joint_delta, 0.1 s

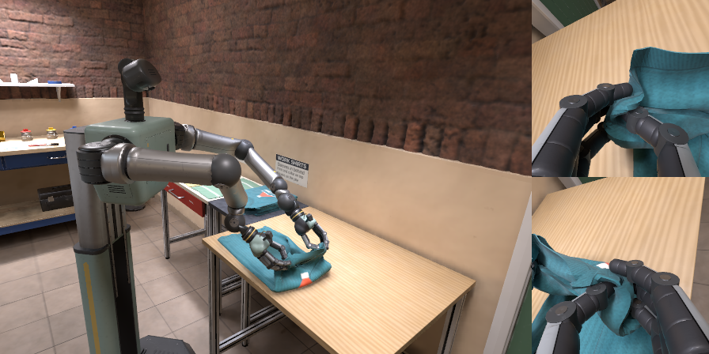R joints 92 -2 -128 98 -74 -55 -39, 602 -32 96, 81 -10 -58, -35 -88 -33, 3, tips 0 -12 145, 23 -2 145, 0 9 148, -23 1 146. L joints 74 39 -102 84 -13 -17 147, 742 110 99, 68 -41 -61, -72 -54 -43, 0, tips 0 5 144, 23 3 143, 0 -13 149, -23 3 144. Torso joints 790. Base. Camera 650 -1052 737, -12 95 -30, 99 14 4

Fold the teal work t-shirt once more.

R499499500498500501499497t500518492i500494497m500486494r500492497 L499499500498501502500500t500488493i500500500m500515494r500502498 B461539500
